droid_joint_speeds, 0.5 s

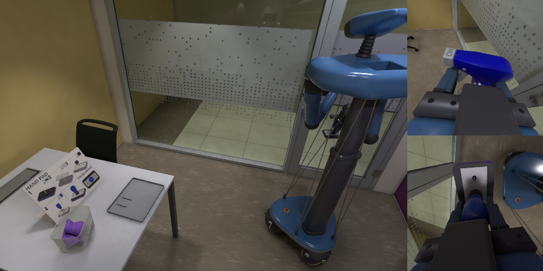R joints 6 -26 131 0 -91 84, 325 -241 206, 25 -2 -97, -97 -1 -25, 46. L joints -55 17 113 -74 -109 53, 472 10 466, 70 58 -41, 64 -77 0, 62. Torso joints 801. Base. Camera -1225 1053 1281, 82 -10 -56, -12 -99 0

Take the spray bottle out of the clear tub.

[0.00, 0.00, 0.00, 0.00, 0.00, 0.00, 0.62, 0.00, 0.00, 0.00, 0.00, 0.00, 0.00, 0.36, 0.000, 0.006, -0.045, -0.053]
